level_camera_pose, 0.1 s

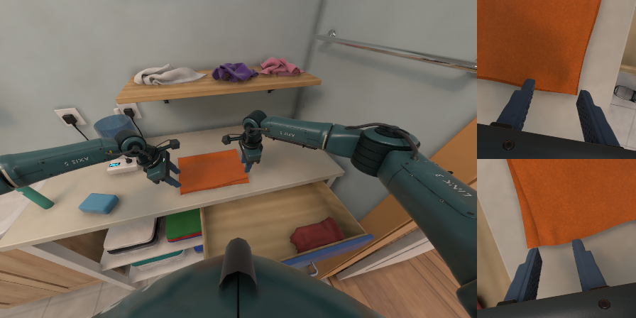R 29 453 451, -11 99 12, -26 -14 96, 37. L -229 453 385, 29 93 21, 26 14 -96, 50. Base. Head 0 43. Camera 1405, 0 68 73, 100 0 0
R507613363489599512474486596037 L443613346529593521526514404050 B500500500 E500500

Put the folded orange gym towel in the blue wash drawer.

R510608363489599512474486596050 L441608345529593521526514404050
